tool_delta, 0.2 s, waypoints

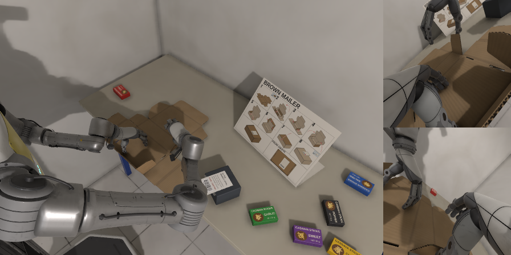R -100 948 821, -15 87 47, -46 -48 75, 84, tips 11 2 133, 25 101 135, 6 102 135, -11 102 131. L -287 1022 815, 4 100 4, -86 6 -51, 86, tips 10 1 134, 25 -101 135, 7 -101 135, -11 -102 131. Base. Camera 1890, -1 73 68, 100 1 0

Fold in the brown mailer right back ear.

R502510512507510497499t500501500i500500500m500500500r500500500 L498502513494501501497t501497500m501499500r500499500 B500500500
